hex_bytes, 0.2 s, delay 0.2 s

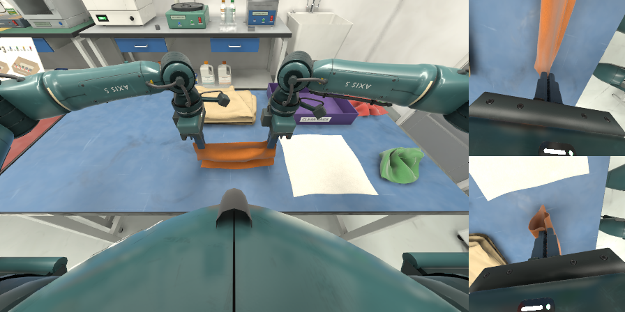R 111 349 326, -5 100 0, 1 0 -100, 4. L -101 348 324, 6 100 0, 0 0 -100, 3. Base. Head 0 52. Camera 468, 0 78 62, 100 0 0

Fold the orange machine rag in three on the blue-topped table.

800800800800800800F34800800800800800800F5E800800800800800
